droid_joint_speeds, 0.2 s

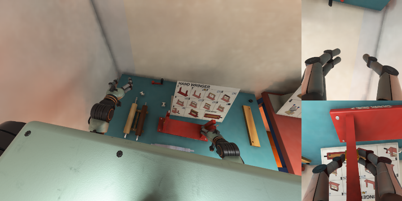R joints -35 24 112 12 -38 -76, 373 -328 120, 62 2 -78, 0 100 2, 26, tips 0 -21 146, 12 22 146, -12 22 146. L joints -29 2 137 0 -35 -81, 476 239 377, 96 -1 -28, -3 99 -11, 54, tips 0 36 145, 12 -35 146, -12 -35 147. Torso joints 916. Base. Camera 117 12 859, 48 9 -87, 19 -98 0

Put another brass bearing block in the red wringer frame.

[-0.09, 0.08, 0.14, -0.04, -0.04, 0.12, 0.76, 0.000, -0.024, 0.004, 0.000, 0.020, 0.003, 0.000, 0.020, 0.003, -0.03, -0.03, -0.07, -0.07, -0.54, 1.34, 0.51, 0.000, 0.000, 0.000, 0.000, 0.000, 0.000, 0.000, 0.000, 0.000, 0.001, 0.000, 0.000, 0.00]
